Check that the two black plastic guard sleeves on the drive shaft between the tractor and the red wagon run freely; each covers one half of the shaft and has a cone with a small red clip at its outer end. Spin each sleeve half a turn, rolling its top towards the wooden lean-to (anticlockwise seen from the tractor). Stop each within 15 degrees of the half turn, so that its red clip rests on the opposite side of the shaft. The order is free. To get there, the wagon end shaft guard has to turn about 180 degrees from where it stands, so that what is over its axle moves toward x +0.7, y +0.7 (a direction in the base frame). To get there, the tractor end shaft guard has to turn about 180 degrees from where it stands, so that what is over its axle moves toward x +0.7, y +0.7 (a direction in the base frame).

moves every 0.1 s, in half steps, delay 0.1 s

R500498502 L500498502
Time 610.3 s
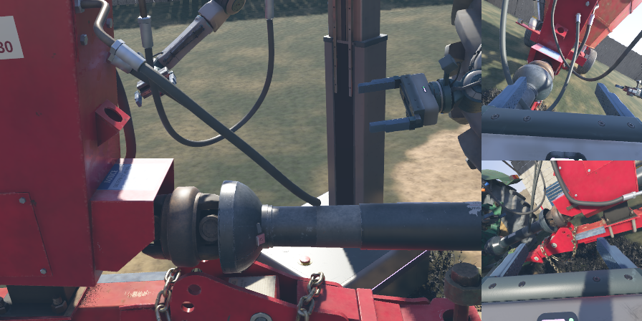C525 R426628652515507401408538489110e486573736 L556600512400507502499464593110e662539558

L489496519508498494500
L470492541519498483500
L457488564529494473500
L452486576533490468500
L458482582532486464500
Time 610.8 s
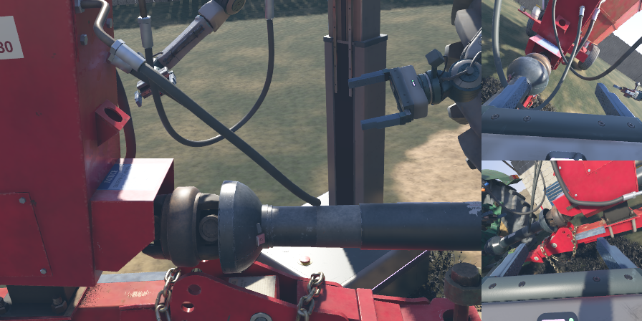C525 R426628652515507401408538489110e485573736 L552599518401516501494455589110e664536558

L466480586530482465500
L476476587530476467500
L484472589529472469500
L492468582527468475500
L500462574525468481500
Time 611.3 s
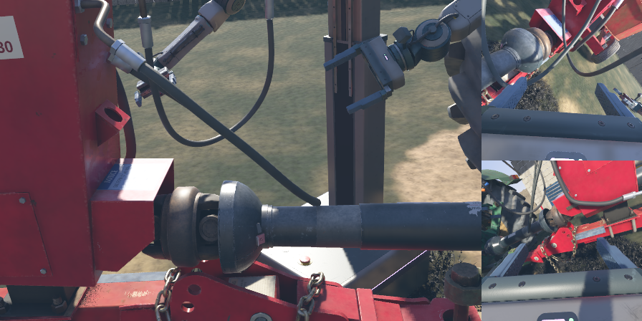C525 R426628652515507401408538489110e485573736 L546596535408539493469441575110e669527559

L507460564523466487500
L513456557524462491500
L516456549522458497500
L518456539522456501500
L519460529520454505500
